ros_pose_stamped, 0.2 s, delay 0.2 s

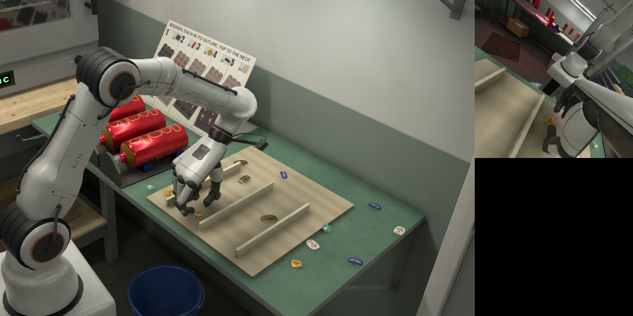R 489 27 23, -2 -1 -100, -99 -13 2, 18, tips 24 39 155, 25 94 157, 9 62 105, -14 57 94, -30 56 85. Base. Camera -172 -921 949, 53 65 -55, 80 -60 7
pose: {position: {x: 0.4890, y: 0.0273, z: 0.0227}, orientation: {x: 0.752, y: -0.659, z: -0.007, w: 0.010}}
gripper: {position: 0.0180}
thumb: {thumb_x: 0.0241, thumb_y: 0.0389, thumb_z: 0.1552}
index: {index_x: 0.0246, index_y: 0.0944, index_z: 0.1567}
middle: {middle_x: 0.0088, middle_y: 0.0620, middle_z: 0.1050}
ring: {ring_x: -0.0139, ring_y: 0.0573, ring_z: 0.0938}
little: {little_x: -0.0303, little_y: 0.0555, little_z: 0.0847}
base: {forward: 0.0000, left: 0.0000, turn_left: 0.000}

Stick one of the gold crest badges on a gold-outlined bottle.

pose: {position: {x: 0.4891, y: 0.0272, z: 0.0058}, orientation: {x: 0.750, y: -0.661, z: -0.003, w: 0.007}}
thumb: {thumb_x: 0.0242, thumb_y: 0.0388, thumb_z: 0.1552}
index: {index_x: 0.0236, index_y: 0.0944, index_z: 0.1563}
middle: {middle_x: 0.0083, middle_y: 0.0620, middle_z: 0.1051}
ring: {ring_x: -0.0139, ring_y: 0.0571, ring_z: 0.0943}
little: {little_x: -0.0299, little_y: 0.0556, little_z: 0.0849}
